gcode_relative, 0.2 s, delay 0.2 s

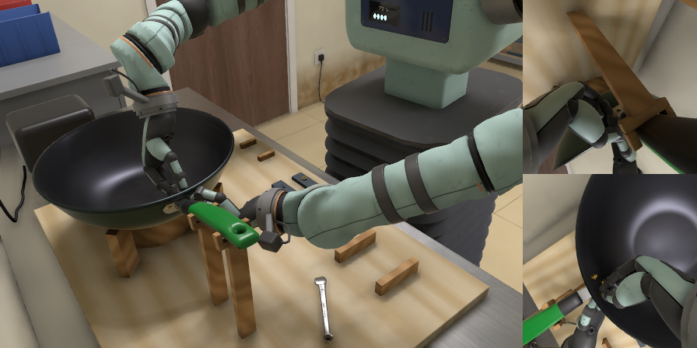R 580 -17 1017, 3 89 -46, 24 -46 -86, 0, tips 10 38 102, 18 44 104, 3 48 104. L 580 -3 1004, 47 -76 44, -7 47 88, 1, tips 15 -28 91, 15 -48 92, 5 -36 62. Base. Camera 832 484 1397, -52 -65 -56, -75 66 -7

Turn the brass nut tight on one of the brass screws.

T2 G91 G1 X-0.2 Y-0.9 Z0.2 A0.3 B-6.5 C1.5 S0.0
T2 M100 (thumb) 0.0 -5.0 -1.2
T2 M100 (index) -0.3 0.0 -1.4
